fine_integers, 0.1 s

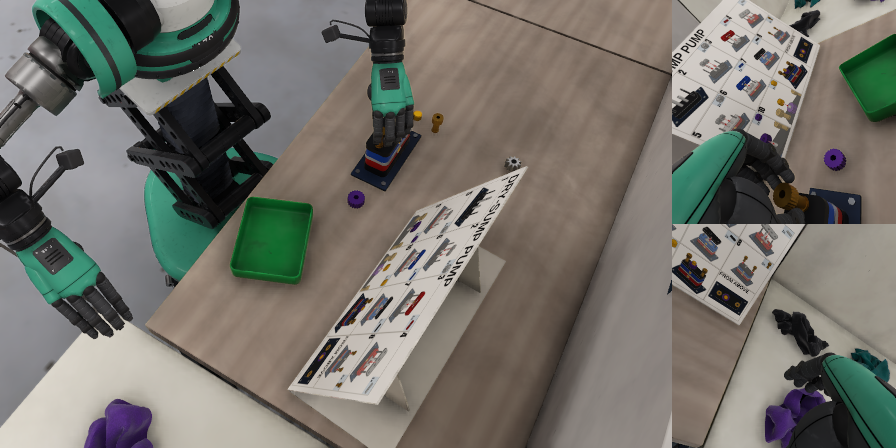R 462 -480 208, 0 0 -100, 100 0 0, 96, tips 15 -12 123, 21 106 124, 4 106 125, -13 107 122, -28 104 102. L 530 96 132, 3 -4 -100, -75 66 -5, 26, tips 15 -27 124, 21 -67 126, 4 -68 126, -13 -67 122, -28 -70 110. Base. Camera 953 -508 997, -34 39 -86, 74 67 1
46158,-47985,20765,-22199,-22210,5,9600,1497,-1206,12306,2111,10566,12424,396,10633,12532,-1254,10668,12163,-2814,10436,10223,53042,9594,13163,-12869,28501,-711,2591,1545,-2657,12424,2148,-6715,12560,355,-6780,12557,-1300,-6737,12155,-2760,-6990,10960,0,0,0

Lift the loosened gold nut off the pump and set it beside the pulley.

46158,-47979,20776,-22203,-22213,11,9600,1492,-1200,12307,2112,10562,12425,393,10631,12533,-1256,10666,12164,-2816,10434,10224,53114,9672,13227,-8408,30209,-1006,2533,1530,-2669,12425,2146,-6723,12558,438,-6778,12556,-1298,-6748,12152,-2759,-7015,10961,4,1,0
